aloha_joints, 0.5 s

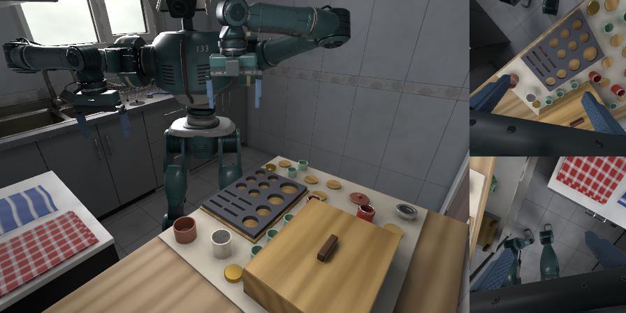R joints 104 55 -94 124 -79 92 -111, 367 -200 246, 0 0 -100, -1 -100 0, 110. L joints 118 48 -94 115 -66 97 -112, 377 177 335, 0 0 -100, 0 100 0, 110. Torso joints 421. Base. Camera 1032 210 534, -88 -5 -48, -4 100 -3
[2.058, 0.832, -1.649, 2.003, -1.154, 1.690, -1.958, 1.00, 1.818, 0.959, -1.649, 2.157, -1.386, 1.598, -1.939, 1.00, 0.421, 0.000, 0.000, 0.000]

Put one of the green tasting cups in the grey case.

[2.026, 0.881, -1.682, 1.982, -1.211, 1.676, -1.918, 0.84, 1.818, 0.959, -1.649, 2.157, -1.386, 1.598, -1.939, 1.00, 0.421, 0.000, 0.000, 0.000]
